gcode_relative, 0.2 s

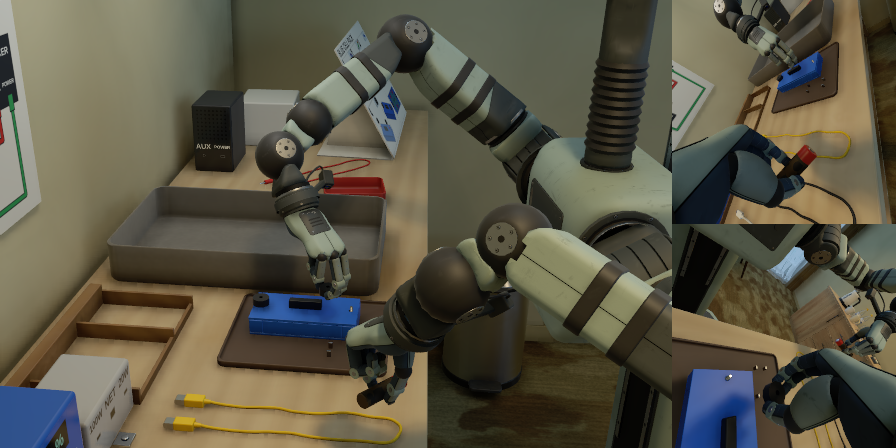R 433 -13 89, 0 0 -100, -57 82 0, 17, tips 13 25 104, 20 56 105, 5 54 104, -8 36 47. L 380 268 111, 0 0 -100, -64 77 0, 5, tips 13 -27 104, 13 -52 105, 5 -38 53, -8 -37 47. Base. Camera 470 987 630, -5 -91 -40, -100 5 1

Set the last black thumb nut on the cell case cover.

T1 G91 G1 X-17.1 Y-13.5 Z0.4 A0.4 B0.3 C18.6 S2.5
T2 G91 G1 X0.0 Y0.3 Z-0.1 A0.0 B0.0 C0.0 S0.0
